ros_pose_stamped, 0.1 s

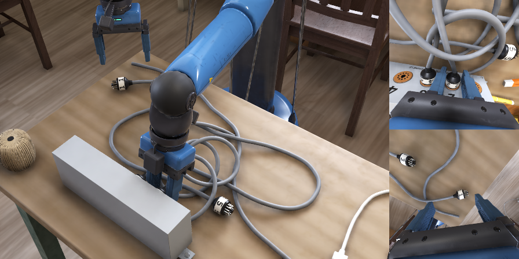R 448 -63 105, 7 7 -100, 59 -81 -1, 94. L 693 216 47, 23 -2 -97, 10 99 0, 36. Camera 1128 596 804, -58 -40 -72, -54 84 -3
right_pose: {position: {x: 0.4480, y: -0.0625, z: 0.1051}, orientation: {x: -0.949, y: -0.312, z: -0.046, w: 0.020}}
right_gripper: {position: 0.0940}
left_pose: {position: {x: 0.6925, y: 0.2162, z: 0.0470}, orientation: {x: 0.052, y: 0.992, z: -0.004, w: 0.115}}
left_gripper: {position: 0.0363}

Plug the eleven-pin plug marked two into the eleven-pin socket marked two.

right_pose: {position: {x: 0.4509, y: -0.0631, z: 0.1040}, orientation: {x: -0.949, y: -0.312, z: -0.045, w: 0.021}}
left_pose: {position: {x: 0.6970, y: 0.2159, z: 0.0461}, orientation: {x: 0.052, y: 0.991, z: -0.006, w: 0.121}}
left_gripper: {position: 0.0000}
